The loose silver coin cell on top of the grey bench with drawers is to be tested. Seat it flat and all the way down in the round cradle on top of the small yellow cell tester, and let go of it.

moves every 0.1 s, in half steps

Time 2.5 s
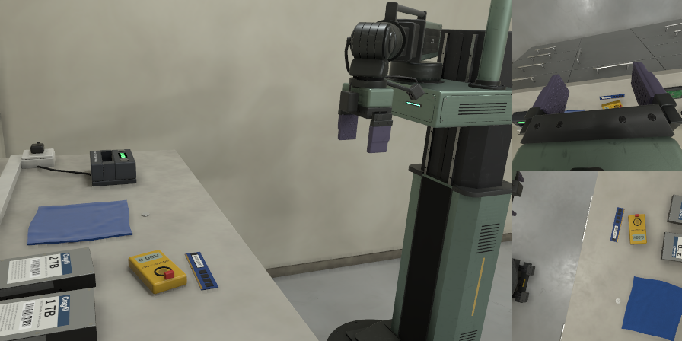C517 R550556472500600500536500407094e562507494

hold
R490500501498508499500
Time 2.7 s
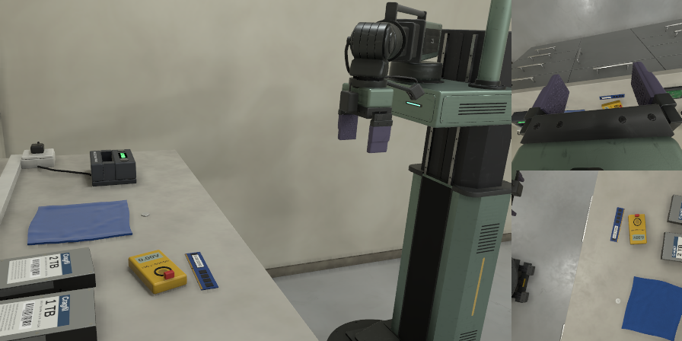C517 R550556472500600500536500407094e562507494

R473500505494522498500
R451500507488538497500
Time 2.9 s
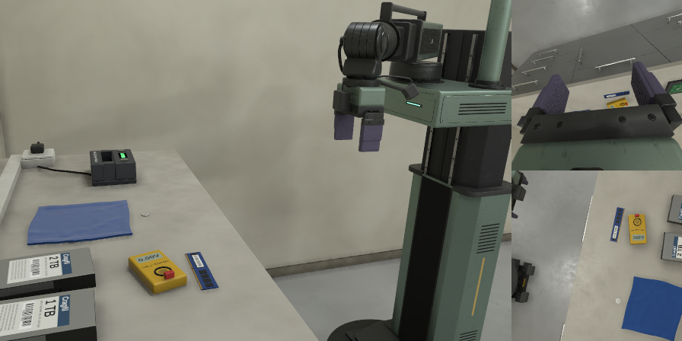C517 R546555473501600497524496403094e559507496

R433498509483552497500
R421498509482560495500
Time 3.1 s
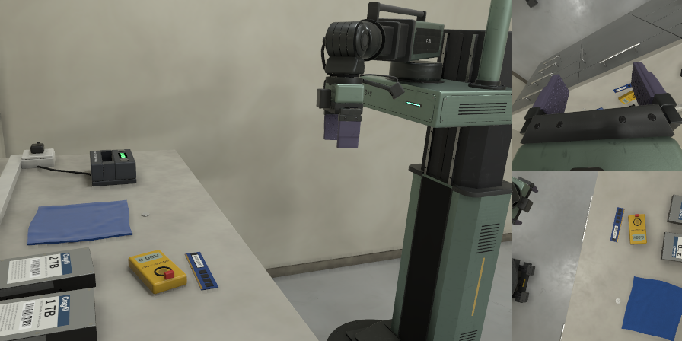C517 R538555474501599490503490401094e553507499

R415496510482562495500
R413494511480562494500
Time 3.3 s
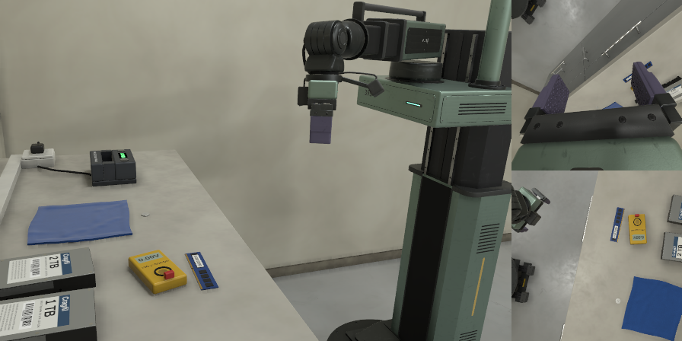C517 R531555475500599484485485402094e545507503

R410492512478562493500
R407492512481562493500
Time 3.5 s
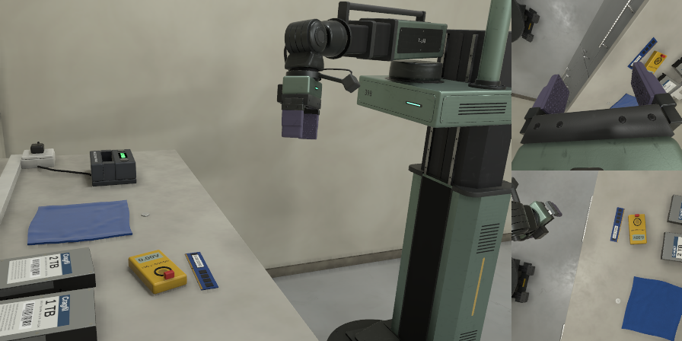C517 R521554476499597476461478411094e538507507

R406492514481562493500
R403490514479560492500
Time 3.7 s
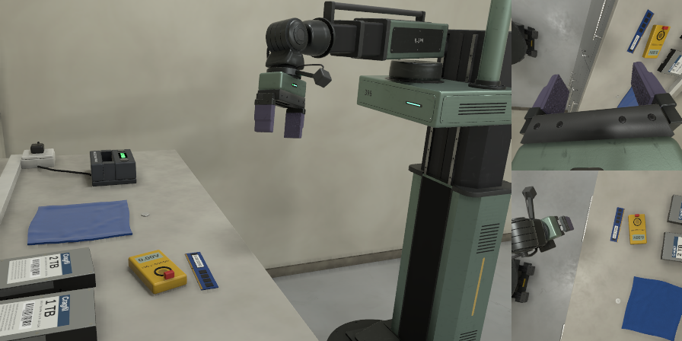C517 R507553478495595468436472428094e530507510

R400488515478560491488
R399486517476560489500
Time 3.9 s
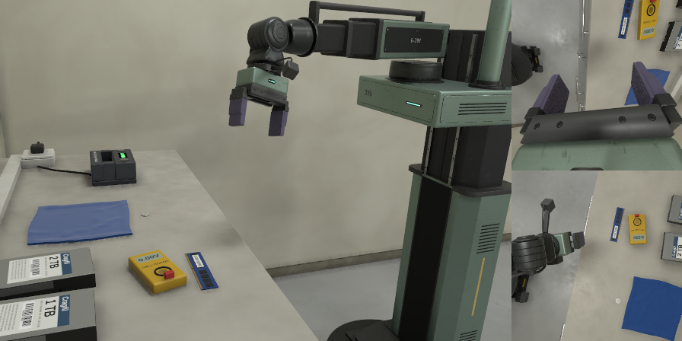C517 R496552480491592462420470448094e522507514

R398486518476560489476
R395486521476558489500
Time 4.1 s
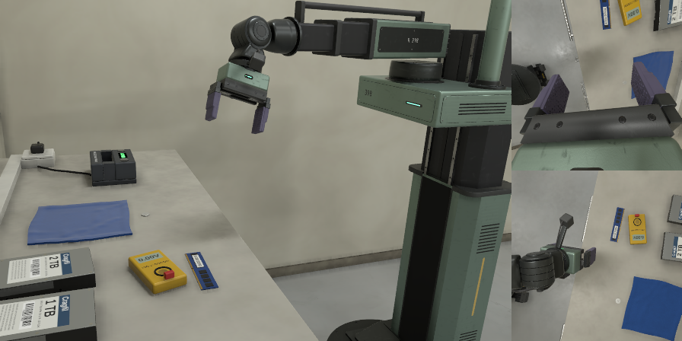C517 R488550482487590457411470465094e514507517

R393484522475558487464
R393482522475556487500
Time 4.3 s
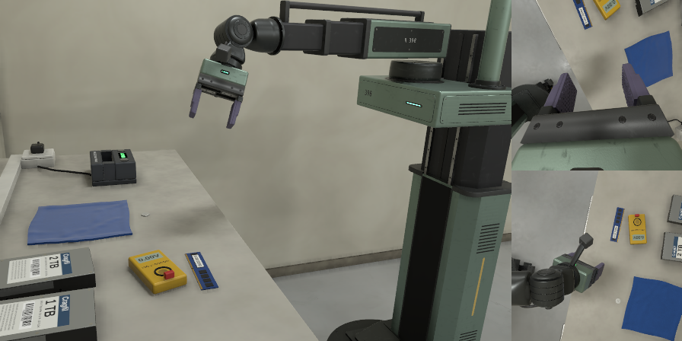C517 R473548485480585452404474494061e506507521

R394482525474556488477
R392482529473554487500
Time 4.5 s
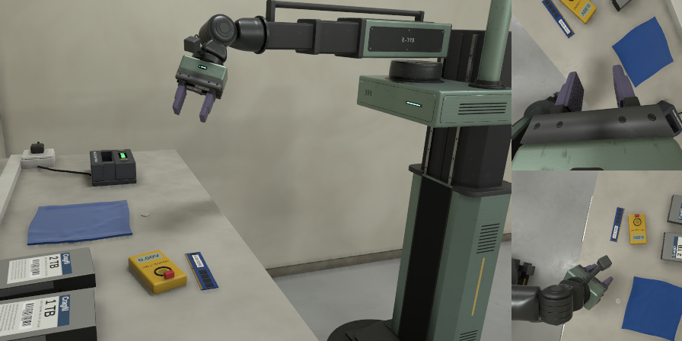C517 R461546488474581448404479517046e498507524

R391480530471554486500
R399482528473550487500
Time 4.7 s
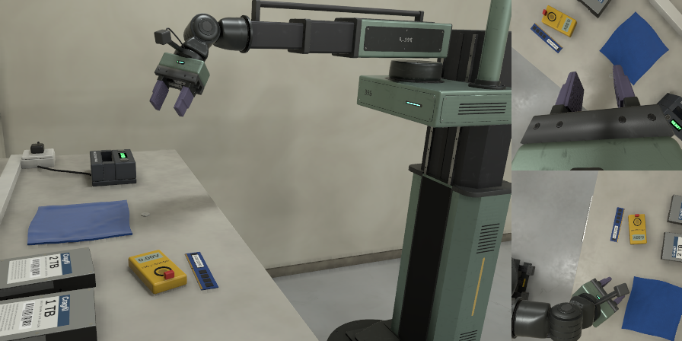C517 R449544492467577445408488538046e490507528

R410482526474542488500
R431486520479532492500
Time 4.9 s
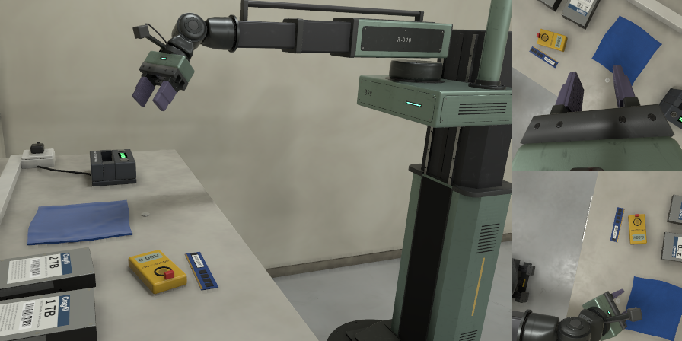C517 R440543494463574443414496552046e482507531

R454490513486520496500
R477494507494512498500
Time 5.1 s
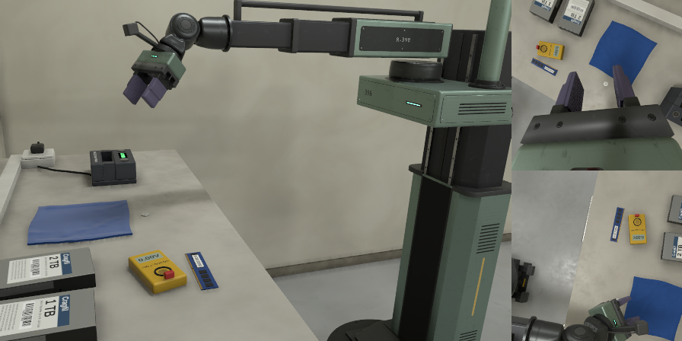C517 R436542496460572443418500557046e479507533

R491498504
hold
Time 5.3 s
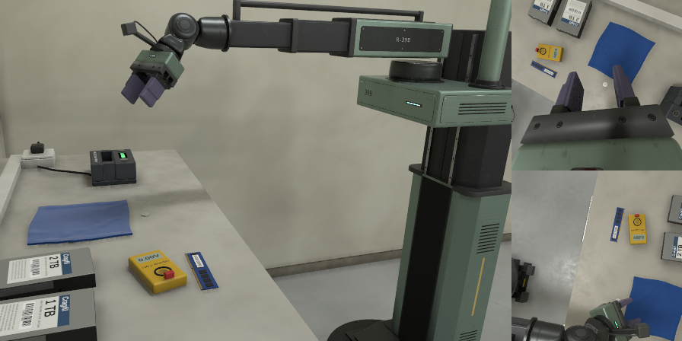C517 R435542496459572443419500558046e478507533

hold
hold
R501502498
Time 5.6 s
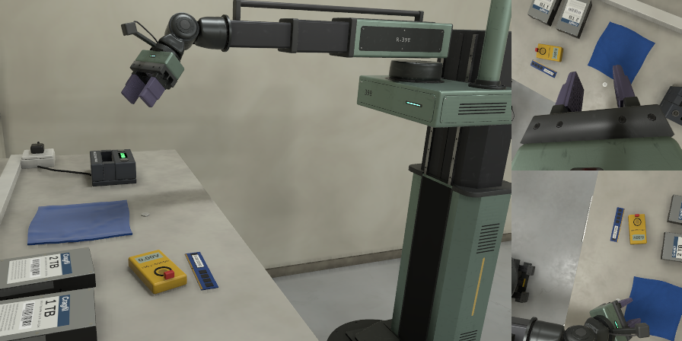C517 R435542496459572443419500558046e478507533

R501510498e500510500
R500520500e501522503
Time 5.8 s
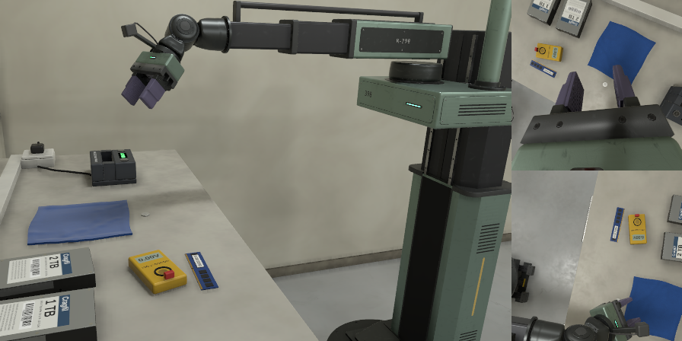C517 R435543496459572443419500558046e478507533

R500530500e501532503
R500538500e499536502
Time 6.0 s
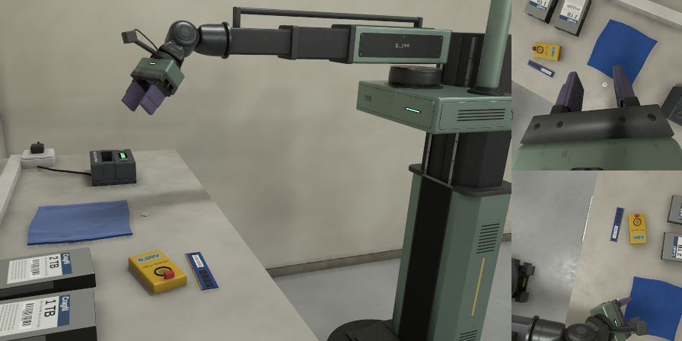C517 R435546496459572443419500558046e478511533

R500546500e498542499
R500554500e497544498
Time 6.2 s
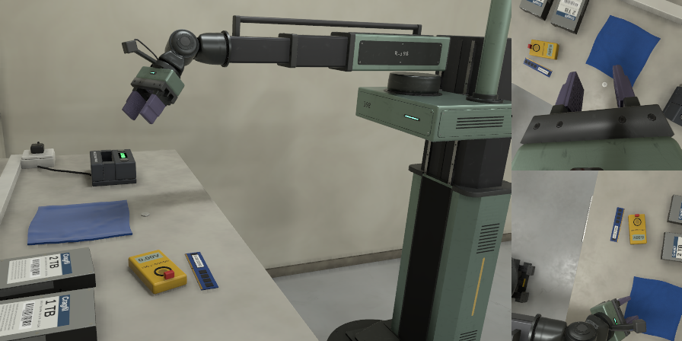C517 R435552496460572444419500558046e478515533

R500554500e497542498
R500552500e498542499
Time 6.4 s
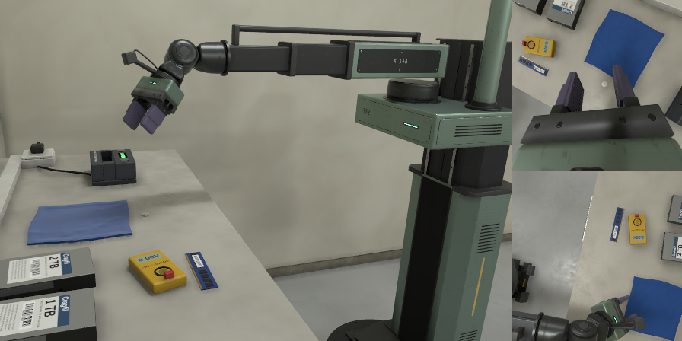C517 R435557496460573444419500558046e478521533

R500550500496500502500e499542502
R500552500e498542499
